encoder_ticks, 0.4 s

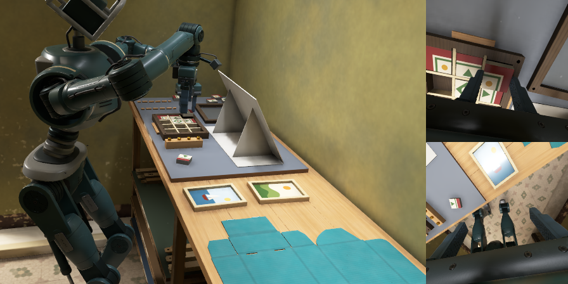R joints 117 35 -86 102 -64 103 -109, 398 -124 1175, 0 0 -100, 0 -100 0, 110. L joints 58 94 -66 101 -90 81 118, 349 520 939, 0 0 -100, 94 35 0, 47. Torso joints 411. Base. Camera 508 -1411 1590, -1 92 -38, 100 5 8
3377,2451,1065,3213,1320,3222,807,110,2704,3114,1293,3198,1025,2974,3393,47,411,0,0,2048

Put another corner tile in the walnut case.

3377,2452,1065,3214,1320,3222,807,110,2701,3114,1291,3200,1024,2967,3394,38,411,0,0,2048
